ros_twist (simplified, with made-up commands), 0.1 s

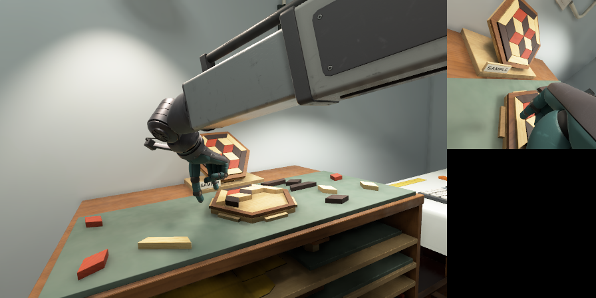R 728 32 896, 5 -11 -99, 41 -91 12, 33, tips 15 10 122, 15 82 123, 7 34 81, -9 30 75, -18 32 67. Base. Camera 223 323 1077, 82 -56 -13, -57 -82 -6

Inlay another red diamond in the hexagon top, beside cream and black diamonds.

twist: {linear: {x: 0.108, y: 0.219, z: 0.000}, angular: {x: 0.06, y: 0.02, z: 0.49}}
gripper: {position: 0.031}
thumb: {thumb_x: 0.000, thumb_y: 0.000, thumb_z: 0.000}
index: {index_x: 0.000, index_y: 0.000, index_z: 0.000}
middle: {middle_x: 0.000, middle_y: 0.000, middle_z: 0.000}
ring: {ring_x: 0.000, ring_y: 0.000, ring_z: 0.000}
little: {little_x: 0.000, little_y: 0.000, little_z: 0.000}
cmd_vel: {linear: {x: 0.000, y: 0.000}, angular: {z: 0.00}}
